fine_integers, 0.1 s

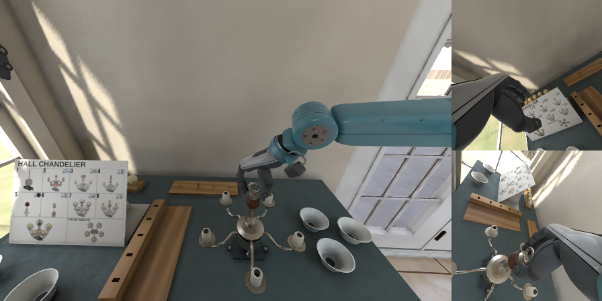R 481 -149 261, -5 -4 -100, 75 66 -7, 36, tips 15 21 124, 21 72 125, 4 73 125. L 539 329 549, 0 0 -100, -100 1 0, 50, tips 15 -14 125, 21 -79 125, 4 -80 126. Base. Head -11 27. Camera 193 -18 548, 87 -17 -46, -19 -98 0
48120,-14941,26095,-12859,-28323,914,3645,1510,2097,12403,2098,7206,12520,355,7277,12508,53928,32867,54915,-22131,22244,6,5030,1478,-1408,12451,2147,-7920,12507,365,-7957,12554,0,0,0,-1904,4783

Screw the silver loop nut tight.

48122,-14895,26047,-12526,-28551,874,3651,1527,2107,12405,2095,7227,12524,355,7281,12504,53913,32928,54887,-22137,22243,6,5038,1468,-1421,12452,2144,-7925,12504,369,-7963,12550,-5,1,-3,-1911,4782
